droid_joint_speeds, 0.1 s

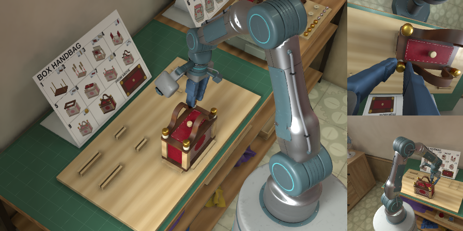R joints 12 21 118 13 44 -25, 478 -59 163, -1 16 -99, -5 99 16, 21. Torso joints 176. Camera -260 774 1404, 45 -46 -76, -71 -70 0

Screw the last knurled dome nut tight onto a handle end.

[-0.03, -0.13, 0.21, 0.05, -0.41, 1.97, 1.00, 0.000]
